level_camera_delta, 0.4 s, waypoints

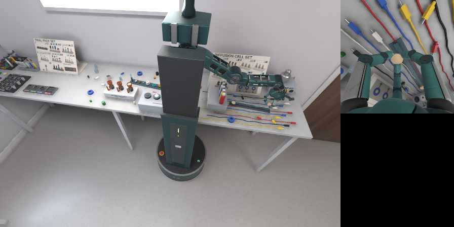R 701 919 792, 0 100 -1, -98 0 -21, 26, tips 0 -21 152, 17 10 152, -20 11 152. Base. Camera 986, -3 79 62, 100 3 0

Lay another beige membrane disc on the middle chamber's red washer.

R500405500500500500485t500505498i493496497m507496497 B500500500
